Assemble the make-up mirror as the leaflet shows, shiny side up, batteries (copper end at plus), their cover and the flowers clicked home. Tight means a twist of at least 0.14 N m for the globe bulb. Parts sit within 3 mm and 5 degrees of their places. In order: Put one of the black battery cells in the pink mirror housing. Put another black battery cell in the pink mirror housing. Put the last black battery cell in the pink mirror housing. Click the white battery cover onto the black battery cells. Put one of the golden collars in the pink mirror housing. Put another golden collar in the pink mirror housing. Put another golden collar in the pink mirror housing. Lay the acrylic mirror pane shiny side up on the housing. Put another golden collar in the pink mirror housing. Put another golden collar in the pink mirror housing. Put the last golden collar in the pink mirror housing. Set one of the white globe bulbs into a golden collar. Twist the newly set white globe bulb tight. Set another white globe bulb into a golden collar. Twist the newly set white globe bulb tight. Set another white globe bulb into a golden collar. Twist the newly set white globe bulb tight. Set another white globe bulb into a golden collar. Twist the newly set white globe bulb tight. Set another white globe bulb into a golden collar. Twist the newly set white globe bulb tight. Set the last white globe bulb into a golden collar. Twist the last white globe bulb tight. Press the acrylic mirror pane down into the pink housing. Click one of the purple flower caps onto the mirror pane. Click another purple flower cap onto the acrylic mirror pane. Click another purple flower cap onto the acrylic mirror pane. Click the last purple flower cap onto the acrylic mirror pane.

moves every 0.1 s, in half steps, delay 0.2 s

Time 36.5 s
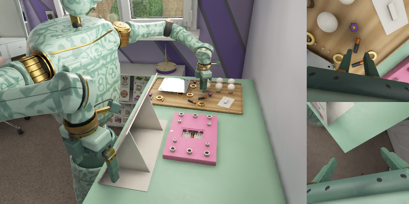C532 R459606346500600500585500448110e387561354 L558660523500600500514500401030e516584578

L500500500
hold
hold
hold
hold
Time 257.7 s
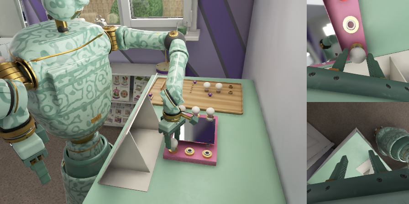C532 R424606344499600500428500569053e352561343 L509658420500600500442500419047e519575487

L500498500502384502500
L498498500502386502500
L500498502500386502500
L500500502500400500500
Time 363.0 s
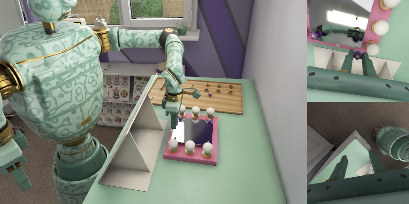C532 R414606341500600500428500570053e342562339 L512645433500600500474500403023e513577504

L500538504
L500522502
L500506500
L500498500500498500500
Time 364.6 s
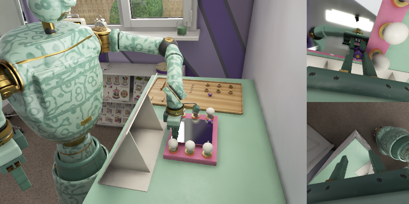C532 R414606341500600500428500570053e342562339 L513662433500600500476500403023e512586503

L500524500
L500526500
hold
hold
L500512500
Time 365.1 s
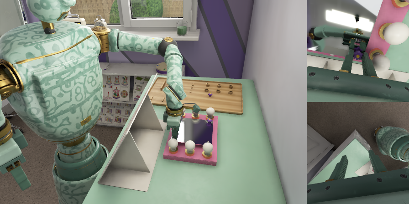C532 R414606341500600500428500570053e342561339 L513662433500600500476500403023e512586503

L500502502
L498500500
L498500500498500500510
L498500500498500500508
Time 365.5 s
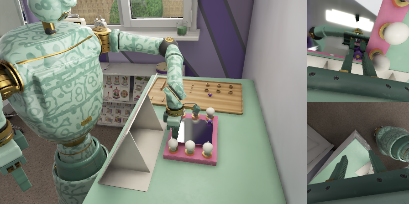C532 R414606340500600500428500570053e342562339 L513662433500600500475500403023e512586503

hold
L500498500
L500494502
L500476502
L502454504
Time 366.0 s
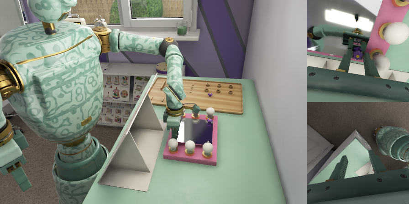C532 R414606340500600500428500570053e342562339 L512662433500600500476500403031e512586503

L510440518
L521438538500500500506
L535450561
L546466579
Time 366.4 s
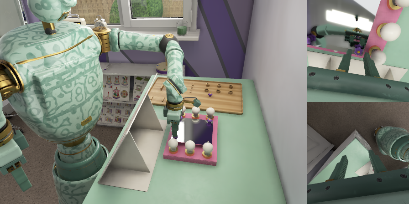C532 R414606340500600500428500570053e342562339 L513654434500600499476500403031e513582506

L552482591502498500500
L554492595
L554498595500496500500
L556500595
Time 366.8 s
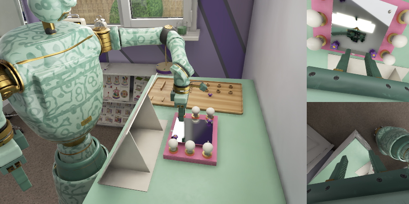C532 R414606341500600500428500570053e342562339 L523646450500600500476500403037e513577521

L556500595
L556500595502498500500
L556500595
L554500593500498498500
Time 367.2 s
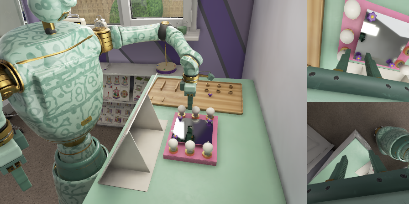C532 R414606341500600500428500570053e342562339 L534646469500600499478499403037e510576537

L556498595500496498500
L556498593
L556500593
L554500595500498498500e487494524
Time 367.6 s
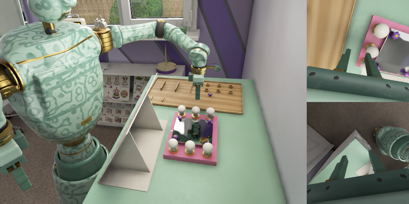C532 R414606341500600500428500570053e342562339 L546646489500600499480499402037e505576548

L556500595
L556502593500498498500
L554514591502498500500
L552526589502496500500
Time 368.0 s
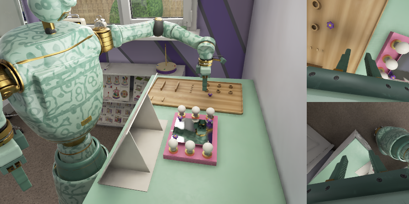C532 R414606341500600500428500570053e342561339 L557646507500600499481499402037e502575553

L540544569
L527558547
L515558524
L506548506
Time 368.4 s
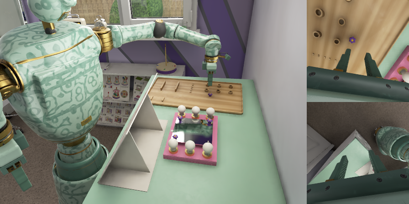C532 R414606341500600500428500570053e342561339 L568650525499600500483499401037e503578551

L500528500
L500510498500500498500
hold
L498498500
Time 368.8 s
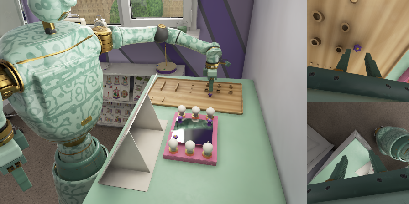C532 R414606341500600500428500570053e342561339 L570661530499600500483500402037e504582548

hold
hold
L500514500
L500530502500498500500
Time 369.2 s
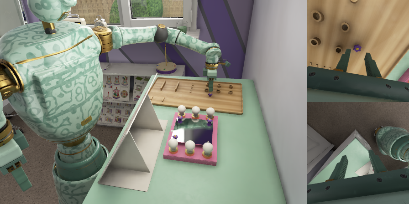C532 R414606341500600500428500570053e342561339 L570661530500600500483500401037e504582548

L500538502
L500538502
L498530500
L498520500
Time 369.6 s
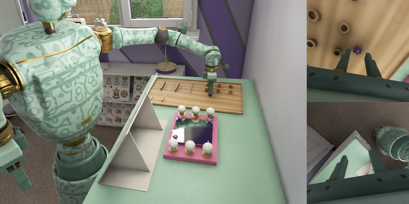C532 R414606341500600500428500570053e342561339 L570667530500600500484500401037e505585547

L500510502
hold
hold
L498498500500500500464
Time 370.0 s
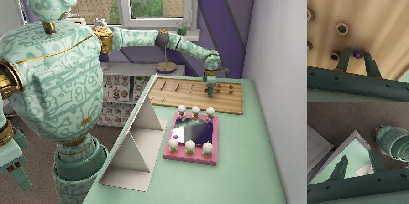C532 R414606341500600500428500570053e342561339 L570671530500600500484500401037e505587545

hold
hold
L500500500
hold
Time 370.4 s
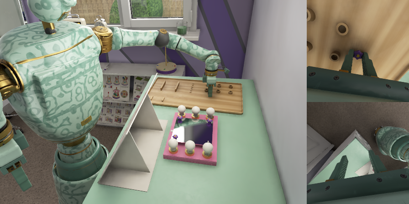C532 R414606341500600500428500570053e342561339 L570672530500600500483500401023e505587545

hold
L500478500
L498452496
L498430484500504500500
L499424464500510500500
L502436436500518500500
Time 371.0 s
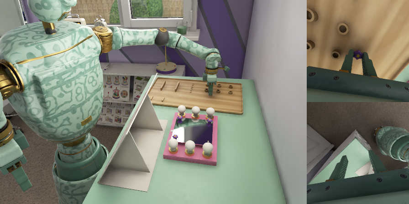C532 R415606341500600500428500570053e342561339 L570667529500600500484500401023e505585547

L502454410500528500500
L504474396500534500500
L503488394500534500500
L501498392500536500500e524496431
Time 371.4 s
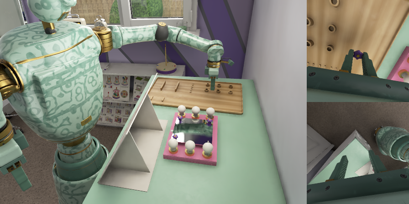C532 R414606341500600500428500570053e342561339 L571654517500600500471500404023e506579545

L499500392500536500500
L495498390500536500500
L489498392500536498500
L481500392500536498500
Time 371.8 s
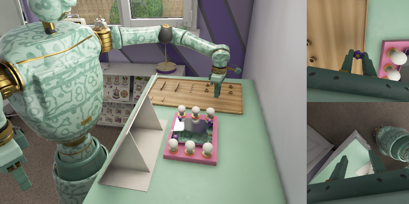C532 R414606341500600500428500570053e342561339 L571653497500600500450500413023e511579531

L475500395498536500500
L470500397498536500500
L466498397500536500500
L460498401500536498500
